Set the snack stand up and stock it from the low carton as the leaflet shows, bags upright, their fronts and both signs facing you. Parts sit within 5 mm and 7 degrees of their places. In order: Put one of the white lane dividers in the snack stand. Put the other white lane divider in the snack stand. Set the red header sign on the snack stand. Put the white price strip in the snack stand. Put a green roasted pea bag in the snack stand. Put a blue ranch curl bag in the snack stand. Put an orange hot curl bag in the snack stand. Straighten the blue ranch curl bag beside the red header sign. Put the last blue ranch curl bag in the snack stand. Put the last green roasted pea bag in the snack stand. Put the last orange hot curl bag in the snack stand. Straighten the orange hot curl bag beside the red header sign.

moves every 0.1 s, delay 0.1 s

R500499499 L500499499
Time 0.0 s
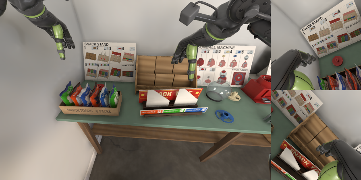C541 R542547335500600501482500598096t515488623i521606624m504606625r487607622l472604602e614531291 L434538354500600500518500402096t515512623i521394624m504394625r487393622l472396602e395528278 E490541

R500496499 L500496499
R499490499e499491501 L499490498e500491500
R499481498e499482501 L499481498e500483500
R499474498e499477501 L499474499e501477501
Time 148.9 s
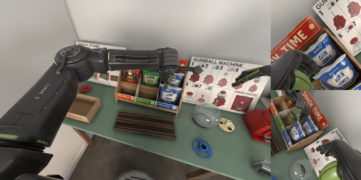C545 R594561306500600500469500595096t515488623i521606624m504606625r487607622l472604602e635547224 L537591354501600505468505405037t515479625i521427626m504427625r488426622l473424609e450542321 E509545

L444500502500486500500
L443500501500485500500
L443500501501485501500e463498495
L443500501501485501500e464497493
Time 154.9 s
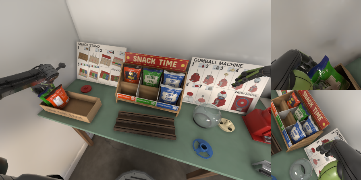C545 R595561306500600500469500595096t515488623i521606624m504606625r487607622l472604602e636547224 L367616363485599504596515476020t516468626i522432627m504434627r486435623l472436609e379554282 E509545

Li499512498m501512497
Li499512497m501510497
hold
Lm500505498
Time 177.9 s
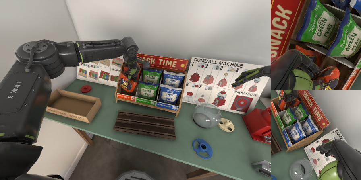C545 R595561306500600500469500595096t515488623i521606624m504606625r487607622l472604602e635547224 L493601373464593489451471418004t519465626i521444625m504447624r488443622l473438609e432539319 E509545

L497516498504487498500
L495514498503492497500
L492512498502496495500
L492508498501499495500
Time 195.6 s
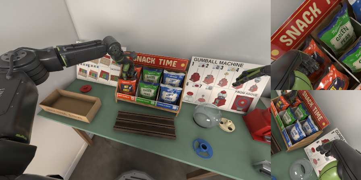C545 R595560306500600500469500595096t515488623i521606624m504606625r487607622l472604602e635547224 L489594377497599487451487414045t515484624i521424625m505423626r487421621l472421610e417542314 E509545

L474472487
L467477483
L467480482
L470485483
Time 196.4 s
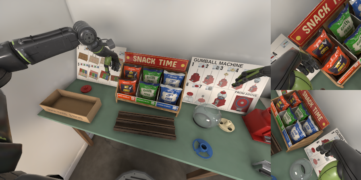C545 R595561306500600500469500595096t515488623i521606624m504606625r487607622l472604602e635547224 L470581367498599487451488414045t515484624i521424625m504423626r487422621l472421610e400538304 E509545

hold
L499499499
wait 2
L502501501501499500500t500490500i500505500m500505500r500510500l500509500
L505504503503497499500
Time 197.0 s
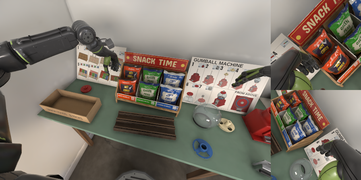C545 R595561306500600500469500595096t515488623i521606624m504606625r487607622l472604602e635547224 L470581367498599487452488413043t515482624i521424626m504423626r487424621l472423610e400538304 E509545

L510509505506495499500t500495500i500505500m500506500r500505500l500504499
L515513508508493498500t500497500i500505500m500506500r500503500l500502499
L521517511510492498500i500502500m500501500
L523519512511490497500t501485496i499508498m500503498l500502500e515504511
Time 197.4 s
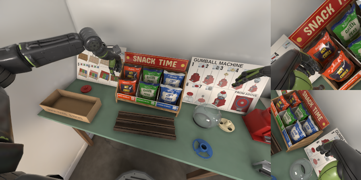C545 R595561306500600500469500595096t515488623i521606624m504606625r487607622l472604602e635547224 L476587372500600498460498408029t515475624i521431626m504431626r487431621l472429609e403540306 E509545

L522517511511491497500t501494499i500504499m500503499
L518514509509492498500t502485496i499509498m500506499
L512510506507494498500t500503501i500499501m500500501
L507506503505497498500t499508502i500497501m500499501
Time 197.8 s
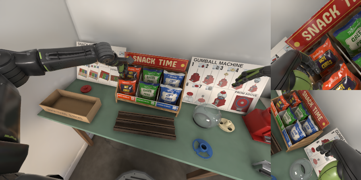C545 R595561306500600500469500595096t515488623i521606624m504606625r487607622l472604602e635547224 L484593376503599510471511405013t516464622i521437624m504434624r487432621l473430609e407541309 E509545

L502502501
hold
hold
L499499499
hold
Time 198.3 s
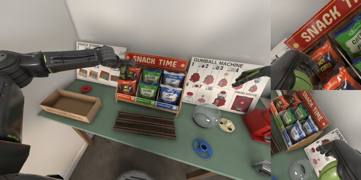C545 R595561306500600500469500595096t515488623i521606624m504606625r487607622l472604602e635547224 L486594377504599513472514405026t514474624i521433625m504432625r487432621l473430609e408543310 E509545

L500501499500499500500
L500503499
L500505499
L500505499
L501505499
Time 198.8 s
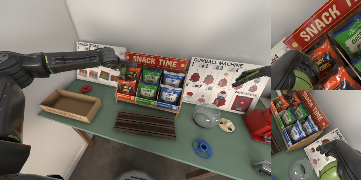C545 R595561306500600500469500595096t515488623i521606624m504606625r487607622l472604602e635547224 L486596377504599513473514405026t514474624i521433625m504432625r487432621l473430609e409544311 E509545

L501504499
L500504499
L499505498
L499505498
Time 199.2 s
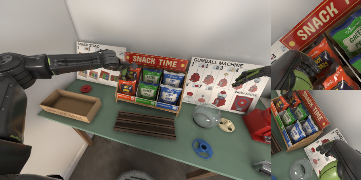C545 R595561306500600500469500595096t515488623i521606624m504606625r487607622l472604602e635547224 L487598377504599513473514405026t514474624i521433625m504432625r487432621l473430609e409545311 E509545

L499505498
L499505498
L499505498
L499504499
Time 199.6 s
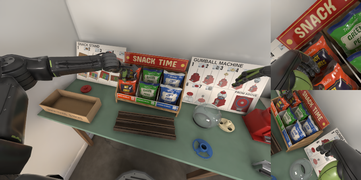C545 R595561306500600500469500595096t515488623i521606624m504606625r487607622l472604602e635547224 L487601377504599513473514405026t514474624i521433625m504432625r487432621l473430609e409546311 E509545

L499504499
L499505498
L499505497e502499501
L498505498
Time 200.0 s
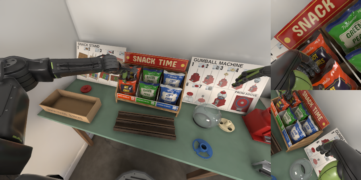C545 R595561306500600500469500595096t515488623i521606624m504606625r487607622l472604602e635547224 L487603376504599513473514405026t514474624i521433625m504432625r487432621l473430609e409547312 E509545

L498505498500500500500
L498505498
hold
L499501499
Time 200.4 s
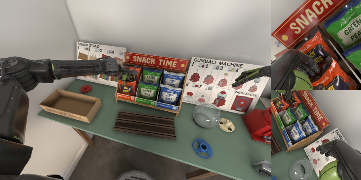C545 R595561306500600500469500595096t515488623i521606624m504606625r487607622l472604602e635547224 L487605376504599513473514405026t514474624i521433625m504432625r487432621l473430609e409547312 E509545

L499500499
hold
Lt501494500i500506500m500505500r500505500l500505500
Lt503479497i500514496m500514494r500510499l499508501
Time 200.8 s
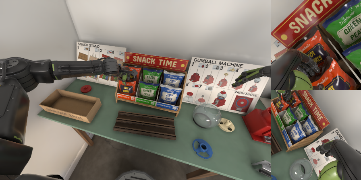C545 R595561306500600500469500595096t515488623i521606624m504606625r487607622l472604602e635547224 L487606376504599513473514405026t514474624i521433625m504432625r487432621l473430609e409548312 E509545

Lt503479497i500514496r500510499l499508501
Lt502483497i500514495m501513494r501510498l500508500
Lt501492498i499511496m501511496r501510498l501506499
Li499512496m501511496r501507498
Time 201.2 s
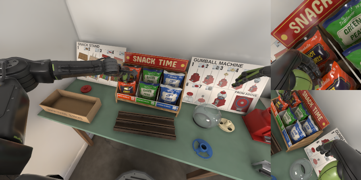C545 R595561306500600500469500595096t515488623i521606624m504606625r487607622l472604602e635547224 L487606376504599513473514405000t518459624i521444623m504446620r488444620l472440610e409548312 E509545

Li499512495
Li500512495l500501500
Lm500502498
hold
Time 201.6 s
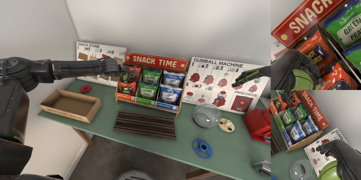C545 R595561306500600500469500595096t515488623i521606624m504606625r487607622l472604602e635547224 L487606376504599513473514405000t519463625i521449621m505454618r488450618l473443609e409548312 E509545

Li499508496
hold
hold
hold
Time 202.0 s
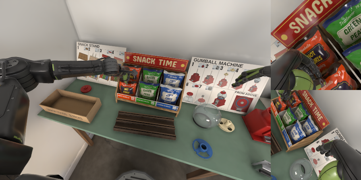C545 R595561306500600500469500595096t515488623i521606624m504606625r487607622l472604602e635547224 L487606376504599513473514405000t522465625i521450621m504453617r488450618l473443609e409548312 E509545

hold
hold
L499497499
L499495500
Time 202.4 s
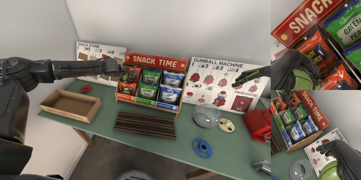C545 R595561306500600500469500595096t515488623i521606624m504606625r487607622l472604602e635547224 L487606376504599513473514405000t518463625i521449621m504454617r488450618l473443609e409548312 E509545

L500492500
L501491500
L502492500
L503494499
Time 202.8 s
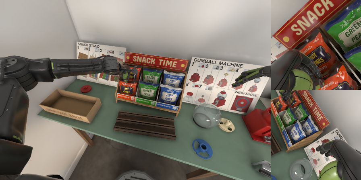C545 R595561306500600500469500595096t515488623i521606624m504606625r487607622l472604602e635547224 L487603376504599513473514405000t520464625i521449621m504453617r488450618l473443609e410546312 E509545

L503496498
L503499498
L502502498
L500504498
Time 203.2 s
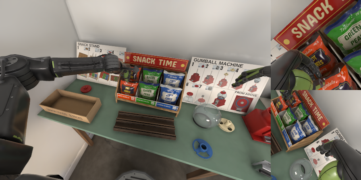C545 R595561306500600500469500595096t515488623i521606624m504606625r487607622l472604602e635547224 L489602376504599513473514405000t520464625i521448622m504454617r488450618l473443609e411546312 E509545

L499506498
L498507498
L498506498
L498504498
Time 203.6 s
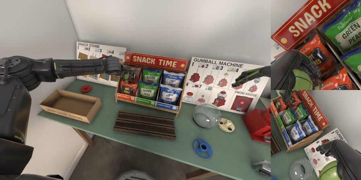C545 R595561306500600500469500595096t515488623i521606624m504606625r487607622l472604602e635547224 L489605376504599513473514405000t516465625i521450621m504454616r488450618l473443609e411548312 E509545

L499502498
hold
hold
hold
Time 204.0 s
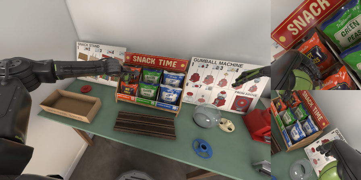C545 R595561306500600500469500595096t515488623i521606624m504606625r487607622l472604602e635547224 L489606375504599513473514405000t517466626i521451620m504454616r488450618l473443609e411548312 E509545

hold
hold
hold
hold
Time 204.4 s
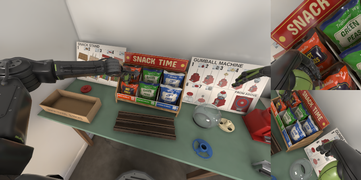C545 R595561306500600500469500595096t515488623i521606624m504606625r487607622l472604602e635547224 L489606375504599513473514405000t516467626i521453619m505455615r488450618l473443609e411548312 E509545

hold
hold
hold
hold
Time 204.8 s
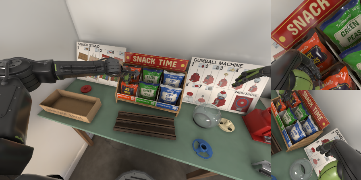C545 R595561306500600500469500595096t515488623i521606624m504606625r487607622l472604602e635547224 L489606375504599513473514405000t516466626i521452620m505455616r488450618l473443609e411548312 E509545

hold
hold
hold
hold
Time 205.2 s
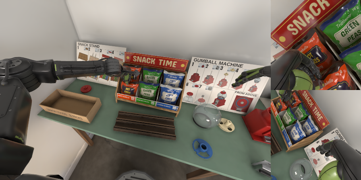C545 R595561306500600500469500595096t515488623i521606624m504606625r487607622l472604602e635547224 L489606375504599513473514405000t517466626i521451620m505455616r488450618l473443609e411548312 E509545

hold
hold
hold
hold
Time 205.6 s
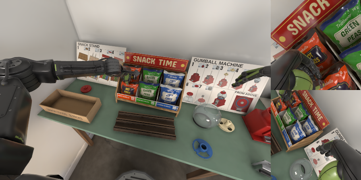C545 R595561306500600500469500595096t515488623i521606624m504606625r487607622l472604602e635547224 L489606375504599513473514405000t517466626i521452620m505455615r488450618l473443609e411548312 E509545

hold
hold
hold
hold
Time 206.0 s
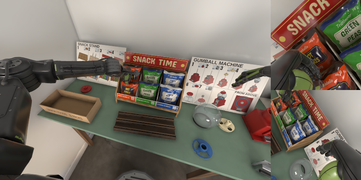C545 R595561306500600500469500595096t515488623i521606624m504606625r487607622l472604602e635547224 L489606375504599513473514405000t518466626i521452620m505455616r488450618l473443609e411548312 E509545

hold
hold
hold
hold
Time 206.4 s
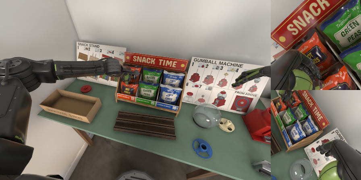C545 R595561306500600500469500595096t515488623i521606624m504606625r487607622l472604602e635547224 L489606375504599513473514405000t516467626i521452620m505455616r488450618l473443609e411548312 E509545

hold
hold
hold
hold
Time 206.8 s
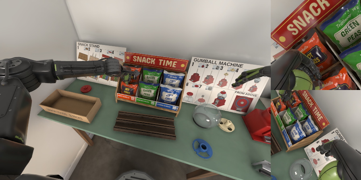C545 R595561306500600500469500595096t515488623i521606624m504606625r487607622l472604602e635547224 L489606375504599513473514405000t516467626i521452619m505455616r488450618l473443609e411548312 E509545

hold
hold
hold
hold
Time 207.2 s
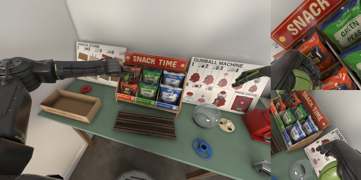C545 R595561306500600500469500595096t515488623i521606624m504606625r487607622l472604602e635547224 L489606375504599513473514405000t516467626i521452619m505455616r488450618l473443609e411548312 E509545

hold
hold
hold
hold
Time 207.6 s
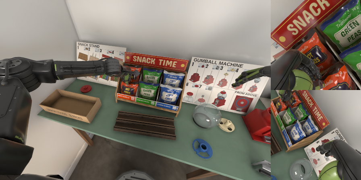C545 R595561306500600500469500595096t515488623i521606624m504606625r487607622l472604602e635547224 L489606375504599513473514405000t518467626i521452620m505455616r488450618l473443609e411548312 E509545

hold
hold
hold
hold
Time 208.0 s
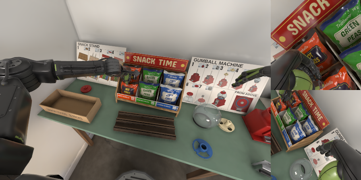C545 R595561306500600500469500595096t515488623i521606624m504606625r487607622l472604602e635547224 L489606375504599513473514405000t517467626i521453619m505455615r488450618l473443609e411548312 E509545

hold
hold
hold
hold
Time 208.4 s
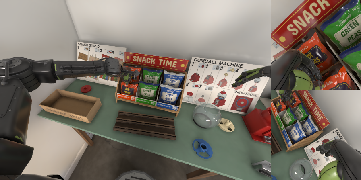C545 R595561306500600500469500595096t515488623i521606624m504606625r487607622l472604602e635547224 L489606375504599513473514405000t515467626i521453619m505455616r488450618l473443609e411548312 E509545

hold
hold
hold
hold
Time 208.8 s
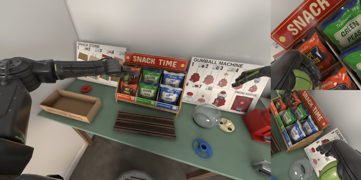C545 R595561306500600500469500595096t515488623i521606624m504606625r487607622l472604602e635547224 L489606375504599513473514405000t514467626i521454619m504454616r488450618l473443609e411548312 E509545

hold
hold
hold
hold
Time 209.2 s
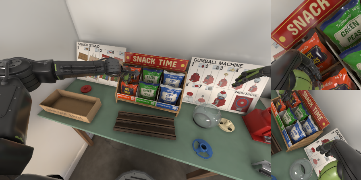C545 R595561306500600500469500595096t515488623i521606624m504606625r487607622l472604602e635547224 L489606375504599513473514405000t513467626i521454619m504453616r488450618l473443609e411548312 E509545

hold
hold
hold
hold
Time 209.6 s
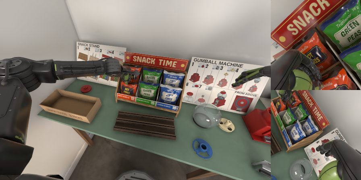C545 R595561306500600500469500595096t515488623i521606624m504606625r487607622l472604602e635547224 L489606375504599513473514405000t513467626i521453619m505454616r488450618l473443609e411548312 E509545

hold
L498499500
L498498502
L497497503
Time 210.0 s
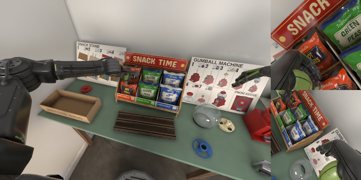C545 R595561306500600500469500595096t515488623i521606624m504606625r487607622l472604602e635547224 L489606376504599513473514405000t513466625i521453619m505455616r488450618l473443609e411548312 E509545

L497497504
L497497504
L498497502
L498498500
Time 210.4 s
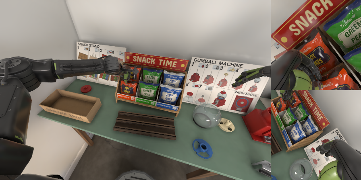C545 R595561306500600500469500595096t515488623i521606624m504606625r487607622l472604602e635547224 L488605377504599513473514405000t513466625i521453619m504454616r488450618l473443609e411548312 E509545

L498499500
hold
hold
hold
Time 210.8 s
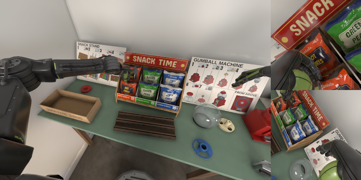C545 R595561306500600500469500595096t515488623i521606624m504606625r487607622l472604602e635547224 L488605378504599513473514405000t513466625i521453619m504454616r488450618l473443609e411548312 E509545

hold
hold
hold
hold
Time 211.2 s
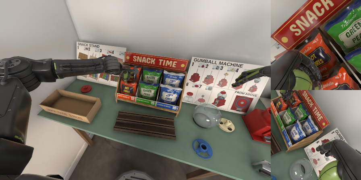C545 R595561306500600500469500595096t515488623i521606624m504606625r487607622l472604602e635547224 L488605378504599513473514405000t513466625i521453619m505454616r488450618l473443609e411548312 E509545

hold
hold
hold
hold
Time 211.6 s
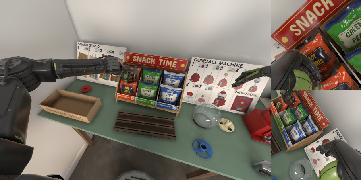C545 R595561306500600500469500595096t515488623i521606624m504606625r487607622l472604602e635547224 L488605378504599513473514405000t512466625i521453619m505454616r488450618l473443609e411548312 E509545

hold
hold
hold
hold
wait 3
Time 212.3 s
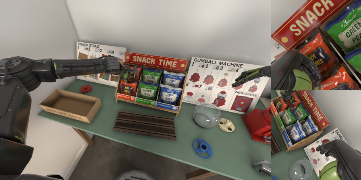C545 R595561306500600500469500595096t515488623i521606624m504606625r487607622l472604602e635547224 L488605378504599513473514405000t512466625i521453619m504454616r488450618l473443609e411548312 E509545

hold
hold
hold
hold
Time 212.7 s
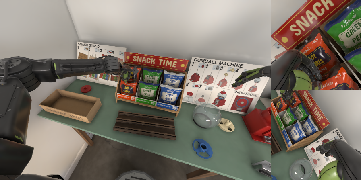C545 R595561306500600500469500595096t515488623i521606624m504606625r487607622l472604602e635547224 L488605378504599513473514405000t512466625i521453619m505455616r488450618l473443609e411548312 E509545

hold
hold
hold
hold
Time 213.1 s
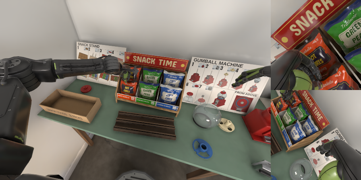C545 R595561306500600500469500595096t515488623i521606624m504606625r487607622l472604602e635547224 L488605378504599513473514405000t512466625i521453619m505454616r488450618l473443609e411548312 E509545

hold
hold
hold
hold
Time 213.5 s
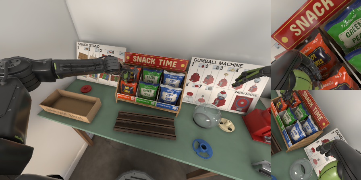C545 R595561306500600500469500595096t515488623i521606624m504606625r487607622l472604602e635547224 L488605378504599513473514405000t512466625i521453619m505454616r488450618l473443609e411548312 E509545

hold
hold
hold
Lt503509499i500476507m500474510r499486503l500490500
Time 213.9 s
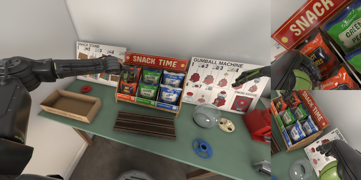C545 R595561306500600500469500595096t515488623i521606624m504606625r487607622l472604602e635547224 L488605378504599513473514405000t512466625i521453619m504454616r488450618l473443609e411548312 E509545

Lt504510498i500472507m500470511
L499499499t504513499i499471506m501469510
L499498499t500506500i499483502m501490503r500492501l500494500
L499495498t499500501i500498500m500504499
